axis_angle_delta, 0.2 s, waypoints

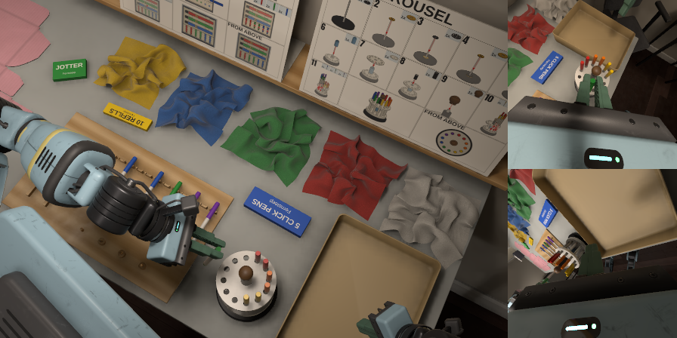R 625 -159 170, -10 51 -86, -11 -86 -50, 0. L 486 101 244, 47 -52 -71, -74 -67 0, 10. Base. Camera 380 -150 1163, 25 33 -91, 80 -60 0

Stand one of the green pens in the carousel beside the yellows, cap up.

right position: 0.0 0.0 -0.1; gripper: 0.0
left position: -1.0 -3.8 0.9; rotation: -0.59 -0.42 -0.69 13.8; gripper: 0.0
base: 0.0 0.0 0.0
